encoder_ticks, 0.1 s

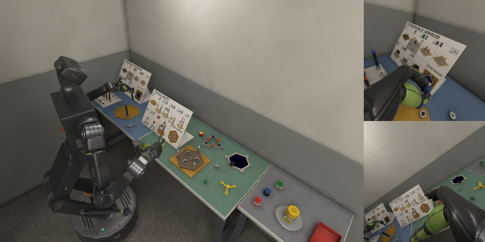R joints -14 39 73 122 -66 91 -132, 276 -380 377, 23 92 -31, 97 -25 0, 96, tips 15 -12 123, 21 106 124, 4 106 125, -13 107 122, -28 104 102. L joints 0 45 6 116 11 -67 104, 511 439 171, 71 -23 -67, -31 -95 0, 9, tips 15 -33 125, 24 -57 126, 7 -56 126, -10 -41 58, -22 -41 52. Torso joints 440. Base. Camera -64 -1099 1141, 46 63 -63, 82 -57 4
1885,2492,2874,3437,1292,3081,542,96,15,-12,123,21,106,124,4,106,125,-13,107,122,-28,104,102,2049,2560,2116,3363,2177,1281,3231,9,15,-33,125,24,-57,126,7,-56,126,-10,-41,58,-22,-41,52,440,0,0,2048

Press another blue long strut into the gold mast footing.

1885,2492,2875,3438,1293,3081,543,96,15,-12,123,21,106,124,4,106,125,-13,107,122,-28,104,102,2066,2529,2076,3356,2132,1280,3244,0,16,-41,123,23,-54,124,6,-51,124,-10,-42,57,-21,-40,53,440,0,0,2048
